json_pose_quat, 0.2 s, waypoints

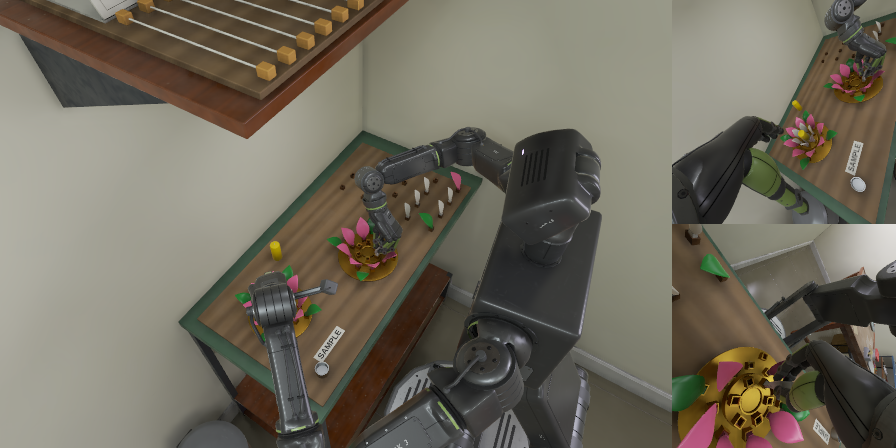R 391 -185 85, 23 29 -93, -97 6 -22, 1, tips 14 37 124, 24 54 125, 6 53 126, -10 43 56, -22 41 51. L 461 202 310, 0 0 -100, -70 72 0, 96, tips 15 12 123, 21 -106 124, 4 -106 125, -13 -107 122, -28 -104 102. Base. Camera 112 573 1192, 30 -55 -78, -90 -44 -4
{"right": {"position": [0.391, -0.185, 0.085], "rotation": [0.184, -0.685, 0.704, 0.024], "gripper": 0.001, "thumb": [0.014, 0.037, 0.124], "index": [0.024, 0.054, 0.125], "middle": [0.006, 0.053, 0.126], "ring": [-0.010, 0.043, 0.056], "little": [-0.022, 0.041, 0.051]}, "left": {"position": [0.461, 0.202, 0.310], "rotation": [0.001, 0.377, -0.926, -0.001], "gripper": 0.096, "thumb": [0.015, 0.012, 0.123], "index": [0.021, -0.106, 0.124], "middle": [0.004, -0.106, 0.125], "ring": [-0.013, -0.107, 0.122], "little": [-0.028, -0.104, 0.102]}, "base": [0.000, 0.000, 0.000]}

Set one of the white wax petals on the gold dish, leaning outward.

{"right": {"position": [0.391, -0.185, 0.080], "gripper": 0.000, "thumb": [0.014, 0.051, 0.119], "index": [0.023, 0.049, 0.123], "middle": [0.005, 0.045, 0.122], "little": [-0.022, 0.042, 0.051]}}
